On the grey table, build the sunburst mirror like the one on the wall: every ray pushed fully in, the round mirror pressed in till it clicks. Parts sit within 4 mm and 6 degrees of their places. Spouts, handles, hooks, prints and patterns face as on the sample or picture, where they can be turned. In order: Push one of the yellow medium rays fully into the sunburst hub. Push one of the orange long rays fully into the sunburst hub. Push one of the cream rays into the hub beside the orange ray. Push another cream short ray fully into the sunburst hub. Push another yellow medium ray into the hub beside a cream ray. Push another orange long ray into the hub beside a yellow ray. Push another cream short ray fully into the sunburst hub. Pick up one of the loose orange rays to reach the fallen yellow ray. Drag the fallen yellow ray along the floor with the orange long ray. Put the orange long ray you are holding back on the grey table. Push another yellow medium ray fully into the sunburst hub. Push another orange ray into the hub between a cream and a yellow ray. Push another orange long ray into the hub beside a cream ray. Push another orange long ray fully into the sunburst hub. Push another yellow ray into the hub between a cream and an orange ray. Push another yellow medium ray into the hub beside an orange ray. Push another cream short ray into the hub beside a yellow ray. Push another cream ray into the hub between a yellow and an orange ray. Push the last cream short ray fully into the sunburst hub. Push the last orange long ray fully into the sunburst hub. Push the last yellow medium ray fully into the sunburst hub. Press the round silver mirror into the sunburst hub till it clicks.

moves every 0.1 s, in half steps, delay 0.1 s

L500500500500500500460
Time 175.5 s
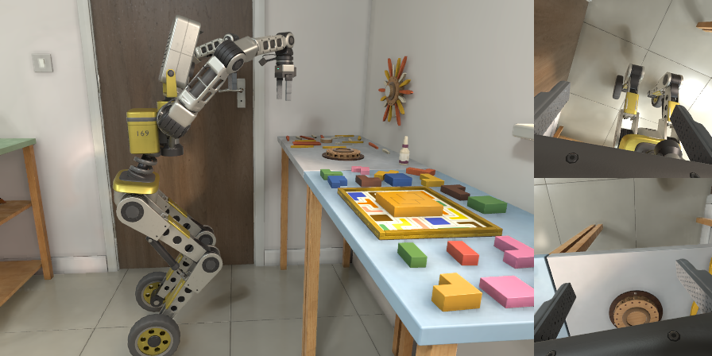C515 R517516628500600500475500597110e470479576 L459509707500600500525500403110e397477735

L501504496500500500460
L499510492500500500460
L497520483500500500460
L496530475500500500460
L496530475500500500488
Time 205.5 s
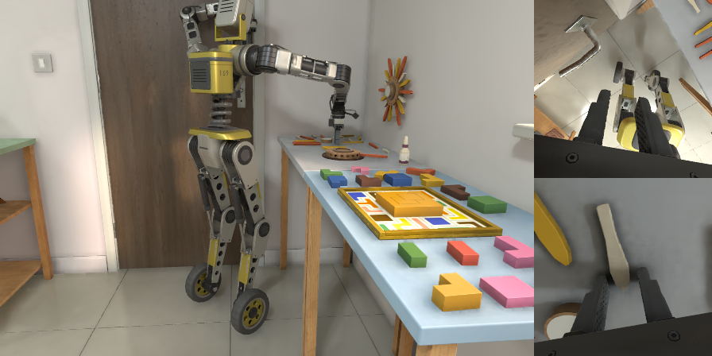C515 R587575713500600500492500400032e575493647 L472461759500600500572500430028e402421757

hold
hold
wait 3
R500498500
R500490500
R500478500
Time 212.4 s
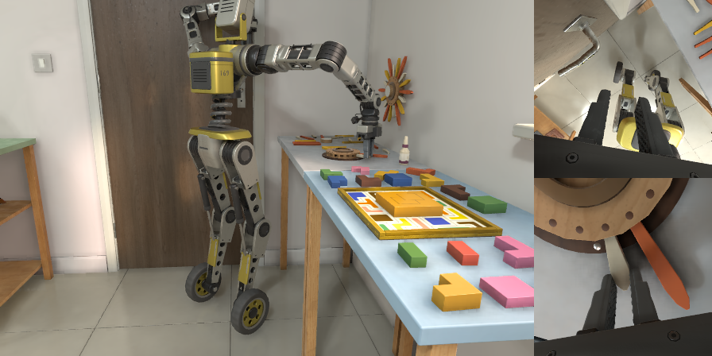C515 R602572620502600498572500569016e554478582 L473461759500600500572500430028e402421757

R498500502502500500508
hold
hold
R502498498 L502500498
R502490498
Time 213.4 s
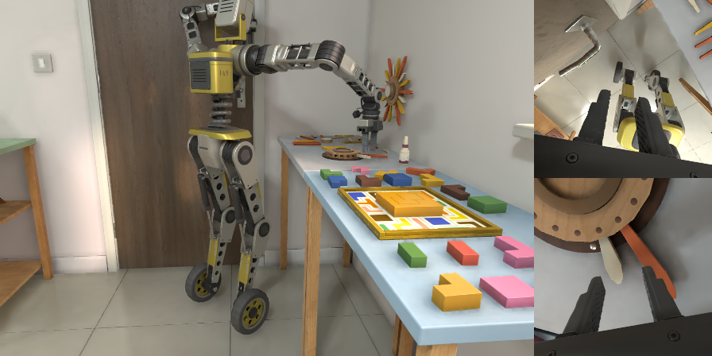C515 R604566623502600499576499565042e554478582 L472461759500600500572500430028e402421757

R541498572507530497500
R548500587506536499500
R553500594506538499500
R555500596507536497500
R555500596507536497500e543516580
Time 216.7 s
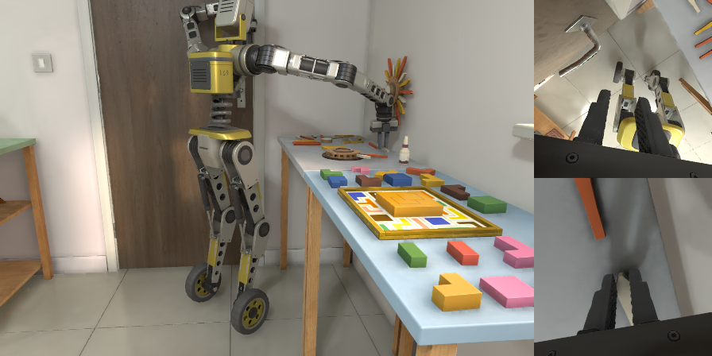C515 R632572673507599510600493499015e575492625 L472461759500600500572500430028e402421757

R450468506500508500500
R425482510500512502500
R407494511500516502500
R396498513501518504500
R392502514501520504500
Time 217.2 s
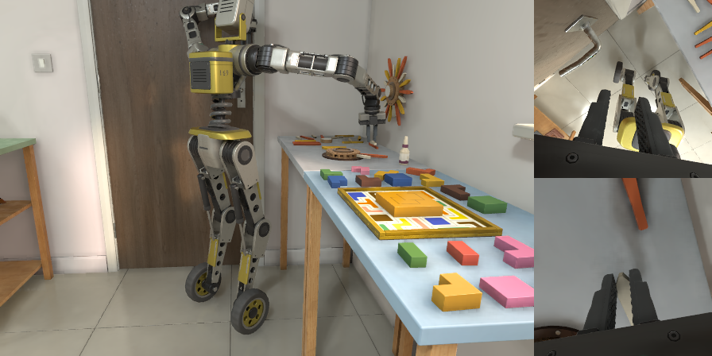C515 R617565675508599510599492490015e573487614 L472461759500600500572500430028e402421757

R396504513499518504500
R415510510499514504500e496494487
R438518508500510502500
R464524506
R484528501500502502500
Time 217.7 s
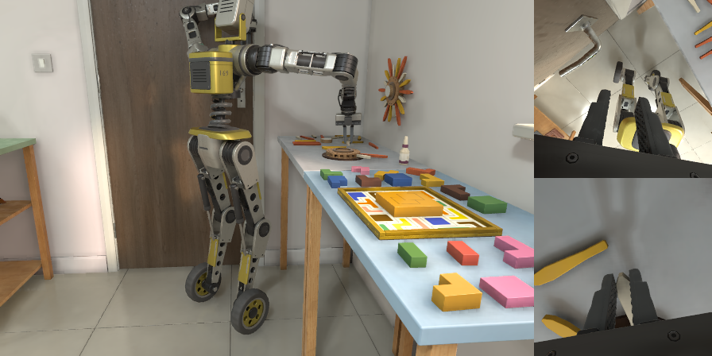C515 R593567678508599509597495476015e571486608 L472461759500600500572500430028e402422757

R496520501
R500512502
R500506500
hold
hold
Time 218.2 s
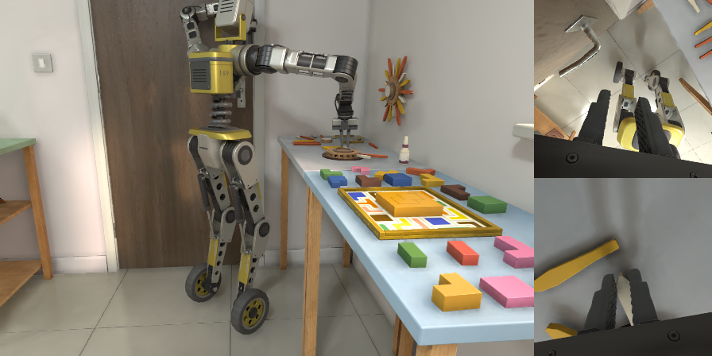C515 R590572678507599509597495475015e572488609 L472461759500600500572500430028e402422757

R501500496500502500500
R501500494500506500500
R498500488
R495500481
R495504479498500500500
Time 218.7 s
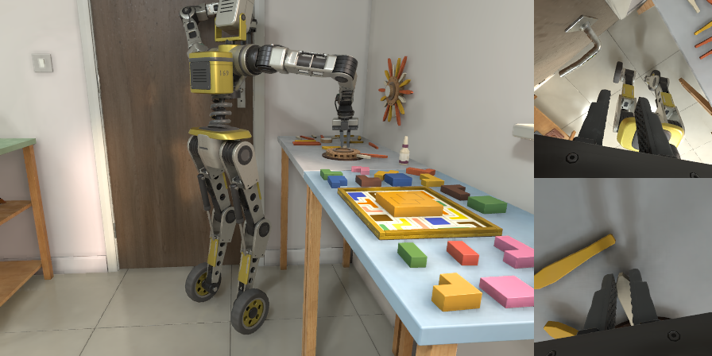C515 R590572676507599508596495473015e571487608 L472461759500600500572500430028e402422757

R494506475496502501500
R491508468
R489508460
R488508451 L501498496
R493502468
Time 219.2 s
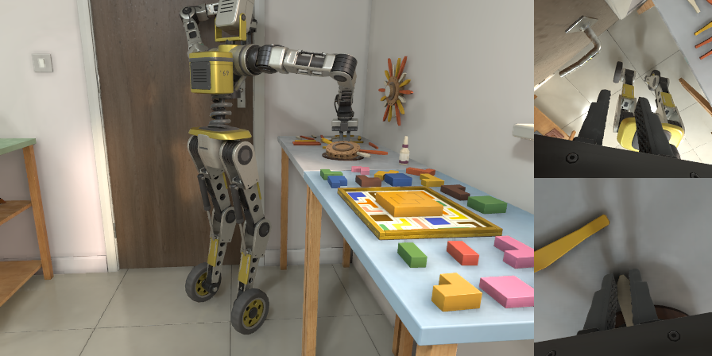C515 R589573671507599508596495472015e570487604 L472461759500600500572500430028e402422757

R494504475 L500500502
R492506474496502501500
R492510472
R495512471495502503500
R497508481
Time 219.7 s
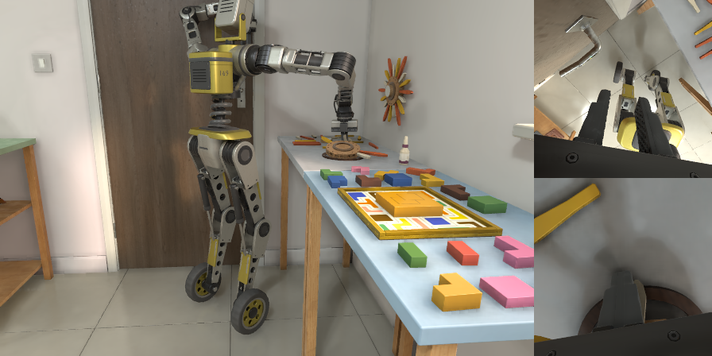C515 R588573666507600507596495471000e568486600 L472461760500600500572500430028e402422757

hold
hold
hold
R500500500500500500500
hold
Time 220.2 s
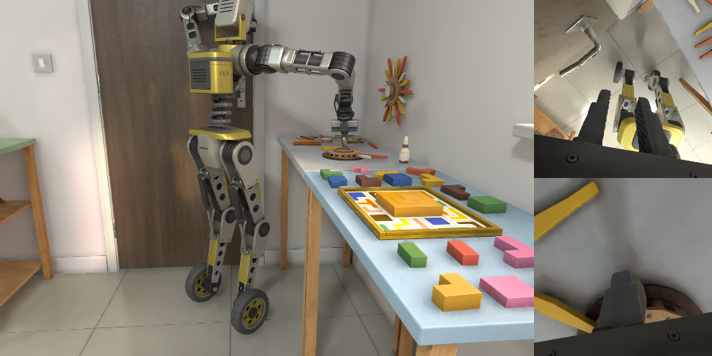C515 R588572665507599507596495471000e567485599 L472461760500600500572500430028e402421757

R501504496
hold
hold
hold
R499506494
hold
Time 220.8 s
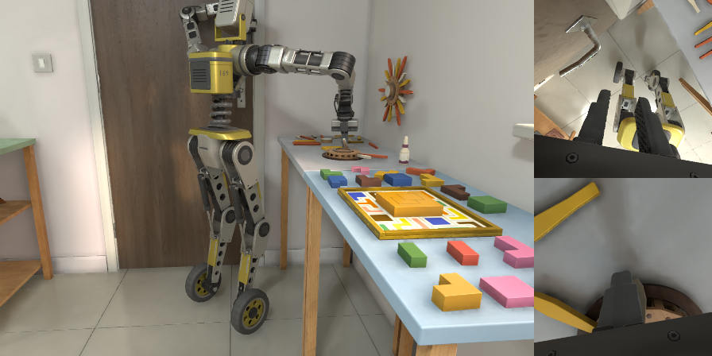C515 R588572665507599508596495471000e567485599 L472461760500600500572500430028e402422757

hold
hold
R501500494491502503500
R503494494485504506500
R507490495478506510500
R507484497471508513534
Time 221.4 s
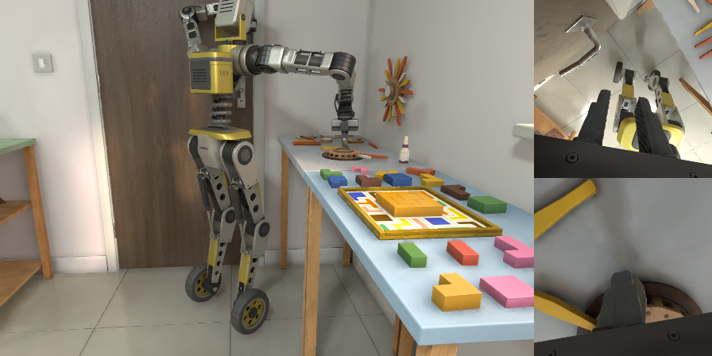C515 R588572664505600502595495470000e568486600 L472461760500600500572500430028e402422757

R505484497465510512500
R503486494465510512500
R503490494465510512500
R503492494464510510500
R503496494464508510500
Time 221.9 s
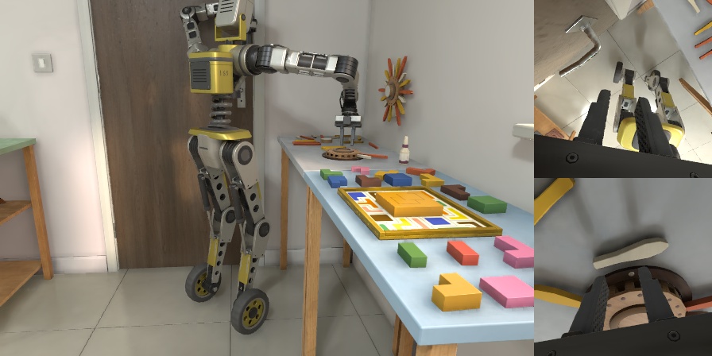C515 R589568663493597476593497464034e573488614 L472461760500600500572500430028e402421757

R503498494466508510500
R501500496474506508500
R500500498481504505500
R500500500489502502500
R500500500
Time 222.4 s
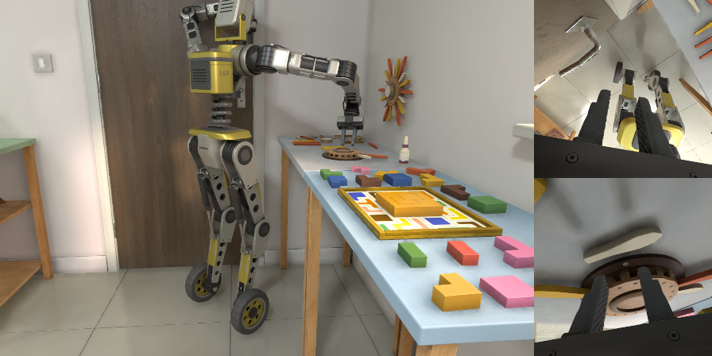C515 R590567662482584449591494458034e576491629 L472461760500600500572500430028e402421757

hold
hold
R500494500
R500490500500502498500
R502488500501506494500
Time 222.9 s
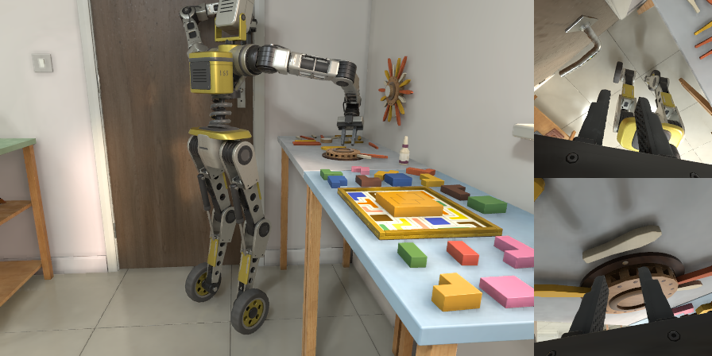C515 R590567662482583448590493458034e576491629 L472461759500600500572500430028e402422757

R504490501503510492497
R504496503506518487500
R506500501507526483500
R508500501507528481500
R510502502507530481500
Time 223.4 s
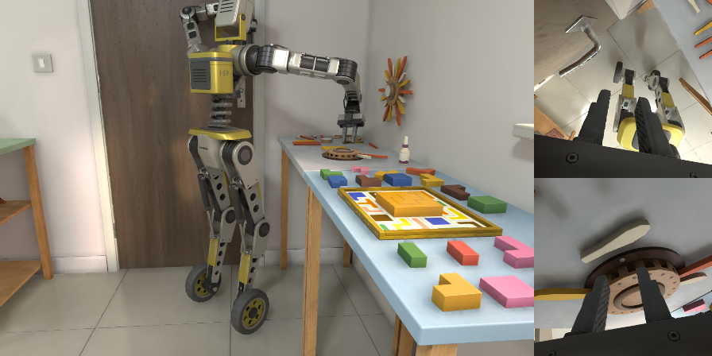C515 R591565662483587453583486446031e576490626 L472461760500600500572500430028e402422757

R510502500507532481500
R510502500509532481500
R512502500509532483500
R512502502509532483500
R510502502509532483500
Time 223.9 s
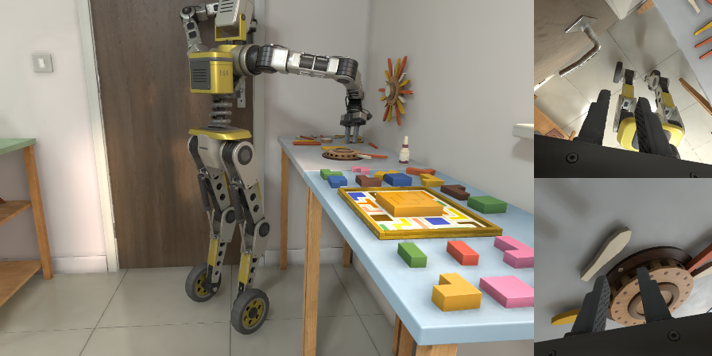C515 R594565662487593464560479423031e575489620 L472461759500600500572500430028e402422757

R510502500511534486500e496488477
R510500500511534486500
R510500502510534488500
R512502502510534488500
R512502500512534488500
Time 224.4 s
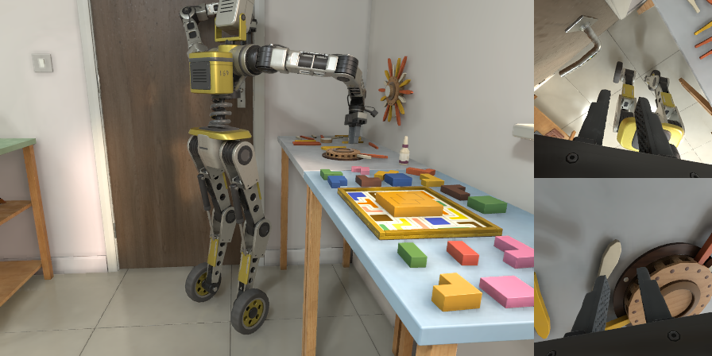C515 R596566663491597477529480406031e573487614 L472461760500600500572500430028e402422757

R510500502512534490500
R510500502512534490500
R510500502512534492500
R510500500512534492500
R510504502511534494500
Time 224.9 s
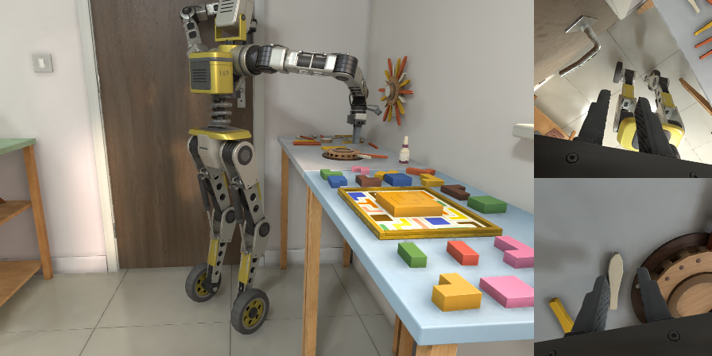C515 R599566663495599490496489401031e571486608 L472461760500600500572500430028e402422757

R508510501511532494500
R506516501509524495500
R504518501507518497500
R504516501504510499500
R502512500502504498500
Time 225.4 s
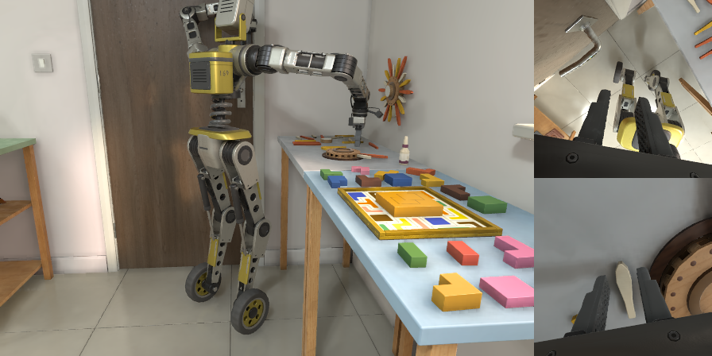C515 R601569663499600499470499405031e570487605 L472461759500600500572500430028e402422757

hold
hold
hold
R500512500
R500522500
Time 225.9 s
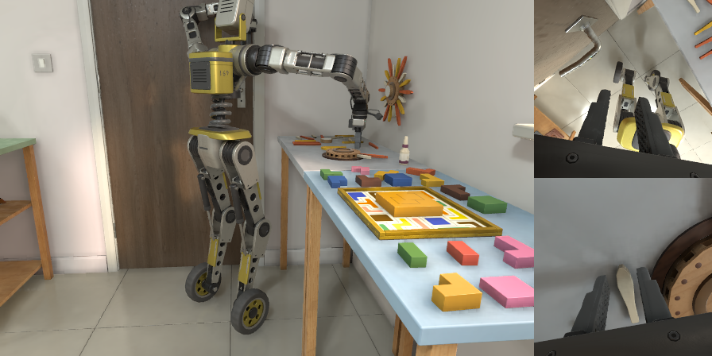C515 R602570663500600500468500405031e570487605 L472461760500600500572500430028e402422757

R500522500
R502516500
hold
R500502500
hold
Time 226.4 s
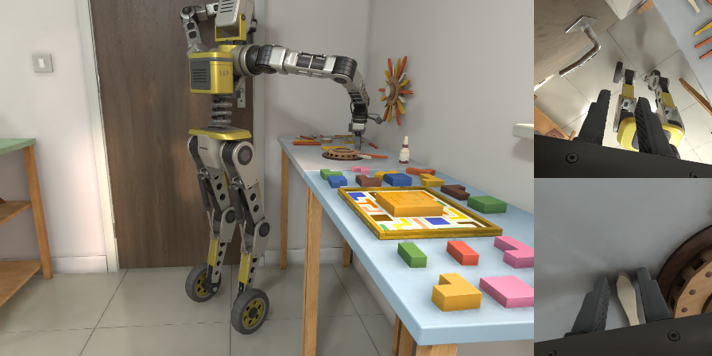C515 R602575663500600500468500405031e570488606 L472461760500600500572500430028e402422757

R500500500500500500469
hold
hold
hold
R500494500
R500486500
